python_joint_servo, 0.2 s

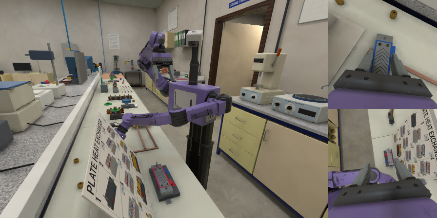R joints 139 12 87 77 110 83 -21, 429 131 1416, 22 55 -81, 93 -37 0, 67. L joints 81 -15 77 53 26 74 60, 619 -161 969, 67 -5 -74, -8 -100 0, 51. Torso joints 839. Base. Camera 887 649 1505, -62 -71 -33, -76 66 2
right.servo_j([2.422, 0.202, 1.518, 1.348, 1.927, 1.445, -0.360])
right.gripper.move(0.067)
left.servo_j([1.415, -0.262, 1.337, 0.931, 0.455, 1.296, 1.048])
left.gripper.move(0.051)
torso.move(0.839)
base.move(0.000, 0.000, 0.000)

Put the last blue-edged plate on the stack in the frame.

right.servo_j([2.423, 0.201, 1.518, 1.348, 1.927, 1.445, -0.359])
left.servo_j([1.499, -0.202, 1.367, 1.048, 0.488, 1.351, 1.009])
left.gripper.move(0.041)
